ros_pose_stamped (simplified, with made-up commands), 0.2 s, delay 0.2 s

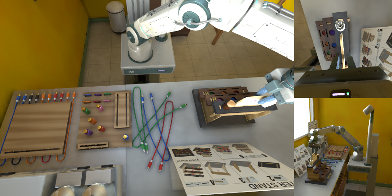R 491 462 272, 1 0 -100, 100 1 1, 22. Base. Camera 669 1 740, -40 3 -92, 6 100 1
pose: {position: {x: 0.4907, y: 0.4623, z: 0.2719}, orientation: {x: 0.704, y: 0.710, z: 0.003, w: 0.002}}
gripper: {position: 0.0225}
base: {forward: 0.0000, left: 0.0000, turn_left: 0.000}

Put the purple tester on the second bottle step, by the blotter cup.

pose: {position: {x: 0.4924, y: 0.4087, z: 0.3128}, orientation: {x: 0.741, y: 0.671, z: 0.015, w: 0.006}}
